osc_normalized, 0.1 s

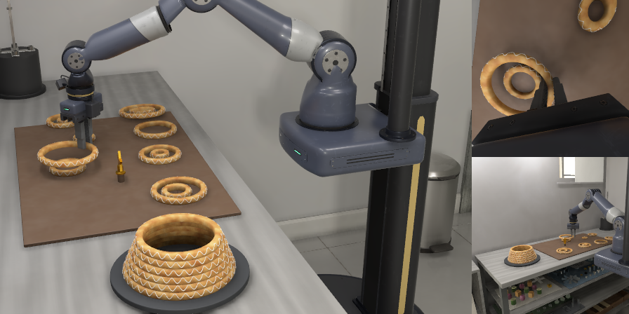R 673 -125 57, 1 0 -100, -71 -71 0, 15. Base. Camera 808 1578 725, -28 -88 -39, -95 30 0

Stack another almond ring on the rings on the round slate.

[-0.033, 0.117, 0.108, 0.000, 0.000, 0.000, 0.99, 0.000, 0.000, 0.000]
